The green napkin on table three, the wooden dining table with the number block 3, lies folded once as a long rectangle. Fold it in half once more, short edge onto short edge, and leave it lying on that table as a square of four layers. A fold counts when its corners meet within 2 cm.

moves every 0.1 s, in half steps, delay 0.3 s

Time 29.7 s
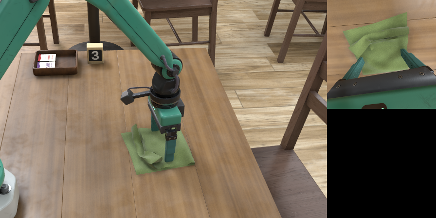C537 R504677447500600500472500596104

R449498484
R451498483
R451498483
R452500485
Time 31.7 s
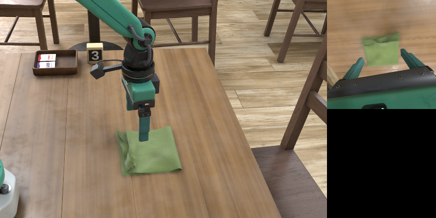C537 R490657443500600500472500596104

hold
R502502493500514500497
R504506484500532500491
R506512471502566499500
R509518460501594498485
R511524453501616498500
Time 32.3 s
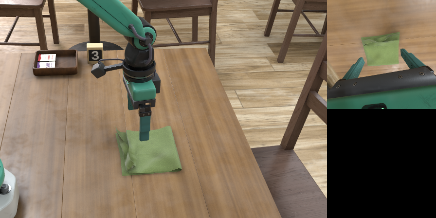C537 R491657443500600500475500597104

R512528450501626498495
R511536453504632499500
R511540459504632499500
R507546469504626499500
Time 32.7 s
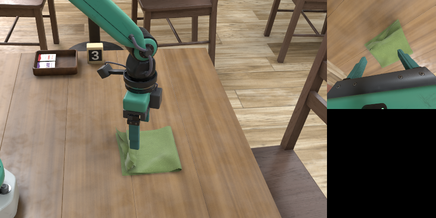C537 R492660436501600500529499596083

R506546477504614499500
R502538487504588499500
R500528494502562499500
R499528498502534499500
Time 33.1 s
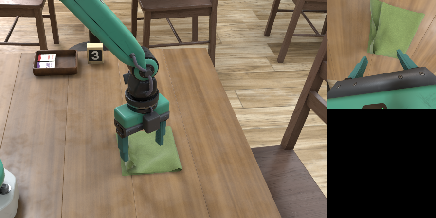C537 R494667430503600501587497549083

R500534500
R500536500
R500532500
R500524500
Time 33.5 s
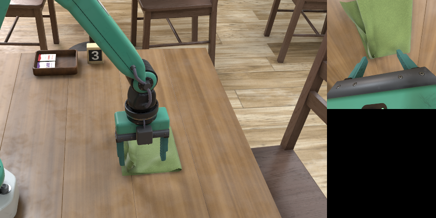C537 R494673429503600501599497516083

R500516500
R500510500
hold
hold
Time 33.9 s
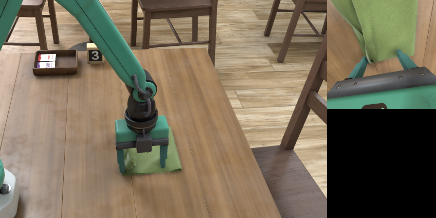C537 R494678429503600501599496515083

R500504500500500500500
R500504500501500502507
R502504501
R504504501500500500512
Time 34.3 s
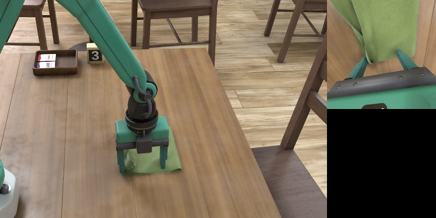C537 R494678429503600501599497515083

R506504500
R506504500500500500505
R509504502
hold
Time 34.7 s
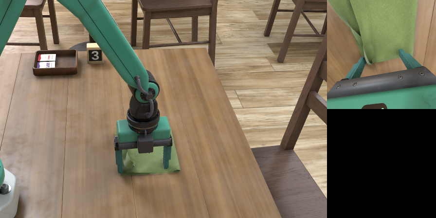C537 R494678429502600501599498515095

R507502502
R506502500
R506502500
hold
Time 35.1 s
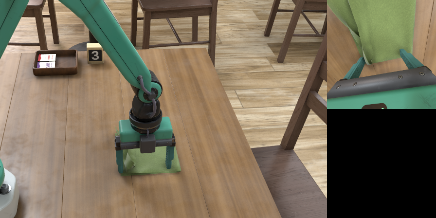C537 R495678429501600500599499515100

R502492499
R502478499500500500493
R504458501
R507442502499500502468
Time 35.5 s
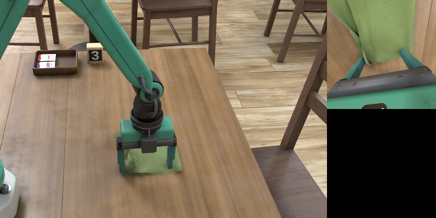C537 R496678429501600500599499515100

R518448503
R529466506499500504472
R536492508499500504500
R534510509497500505489
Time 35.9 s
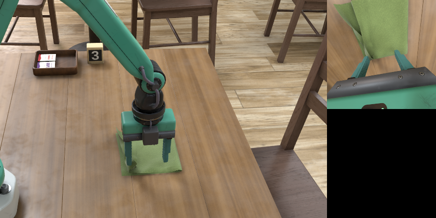C537 R497671429501600500599499515068

R528528508497500505500
R519536507499500504500
R509530503
hold
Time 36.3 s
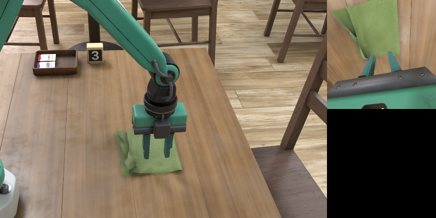C537 R502670430498600499599502515036

R500506500500500500500
R500502500
hold
hold
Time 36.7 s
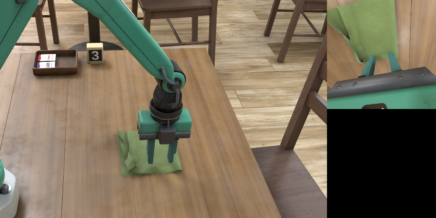C537 R504674431496600499599504515036

R498486499499500498514
R493472498501500496536
R482464495503500495500
R470466492503500495532
R459478489501500496500
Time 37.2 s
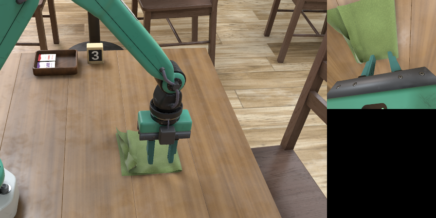C537 R504674431496600499599504515036

R457492488501500496500
R464512490
R475528493501500498500
R486540496
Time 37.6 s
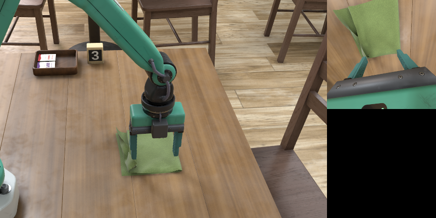C537 R500668430500600500599500515085

R493544498
R498540499
R500532500
R500522500
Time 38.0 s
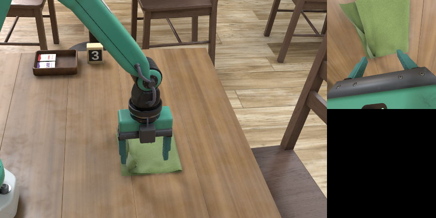C537 R495672428501600500599499515085

R500514500
hold
hold
hold
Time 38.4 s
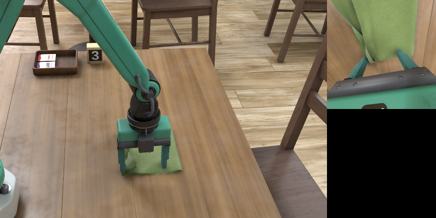C537 R494678428501600500599499515085

R500504500
R500504500500502500506
R502504499
R504504499500500500507
R504504501
R506504500500500500505
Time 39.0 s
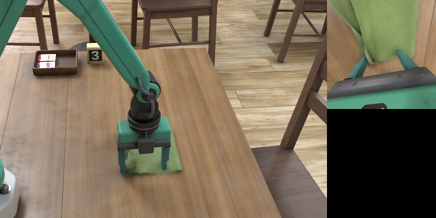C537 R494678428501600500599499515089

R509504502500500500500
R509504502500500500503
R509504502
R506504500
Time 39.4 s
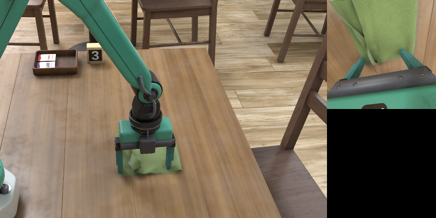C537 R495678428500600500599500515101

hold
hold
hold
R502494499
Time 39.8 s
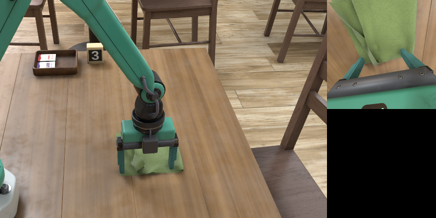C537 R496678429500600500599500515104

R502482501500500500490
R507460502500500500490
R509442503500500500490
R520446504501500502469
R531462507499500502460
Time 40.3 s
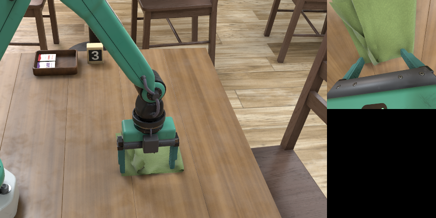C537 R497677428500600500599500515104

R536486508497500505460
R536504508498500507463
R527522506
R518534503
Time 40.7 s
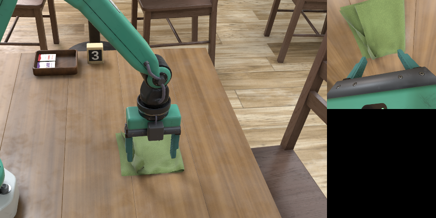C537 R500669429500600500599500515077

R509542502
R502544501
R501536502
R500528500500500500516
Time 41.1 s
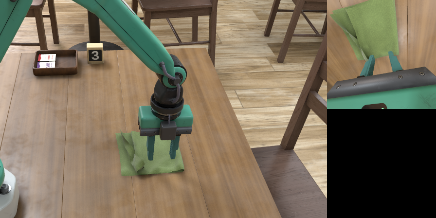C537 R505671430497600499599504515040

R496516499
R491508498499500498531
R485506498
R480506498500500500526
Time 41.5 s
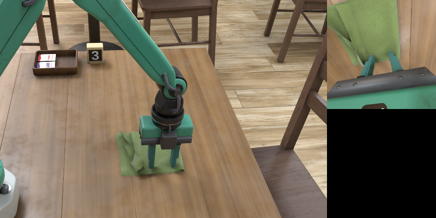C537 R505678430497600499599504515040

R478506496500500500500
R475506495500500500513
R474504495
R475504495501500502509
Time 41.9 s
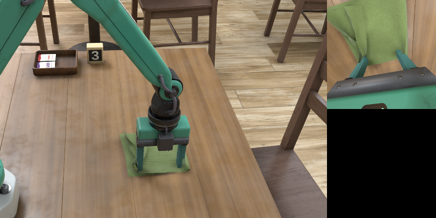C537 R503678430498600499599502515086

R475504495
R478504496
R480504498
R487504498
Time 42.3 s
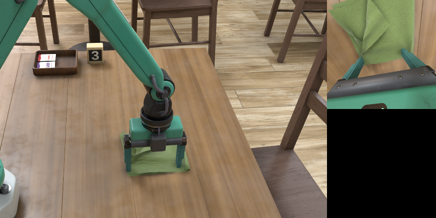C537 R500678430499600500599501515108

R491504497
R493502498
R495492497
R496478501500500500490
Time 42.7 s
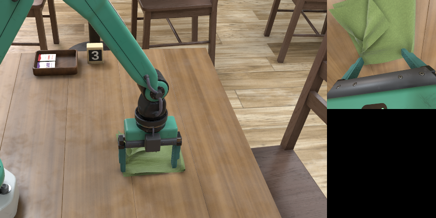C537 R497678429499600500599501515108

R503458516500500500490
R507444536500500500490
R515446571500500500464
R519460599500500500460
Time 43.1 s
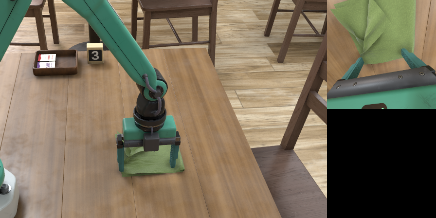C537 R496677429499600500599501515108

R523484618499500502463
R521504619497500505480
R517524597
R510534568499500502500
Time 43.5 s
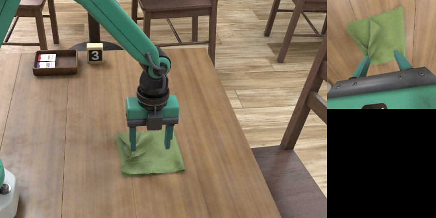C537 R498668439499600500599501515059

R505530536
R503516516500500500500
hold
hold
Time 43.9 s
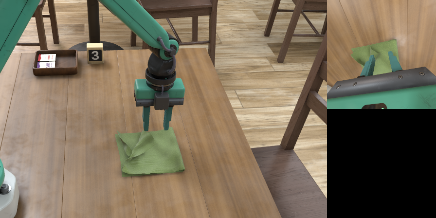C537 R501671456497600498599504515039

hold
R507506502499500502479
R511512503497500505475
R514520504
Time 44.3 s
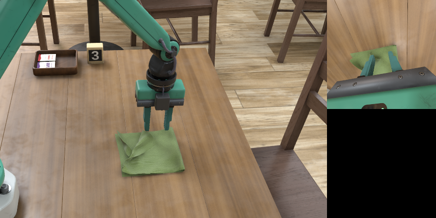C537 R502673458497600498599504515039

R511524503497500505493
R507524502
R502522501499498502517
R498514499500498500500
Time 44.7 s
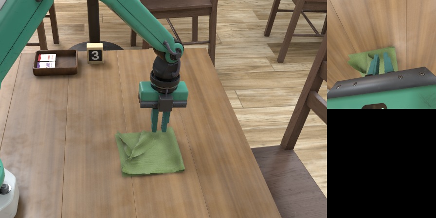C537 R503675459494600496599506515014

R491508498503500497516
R484506496503500495500
R480506496503500495518
R475506495501500498500
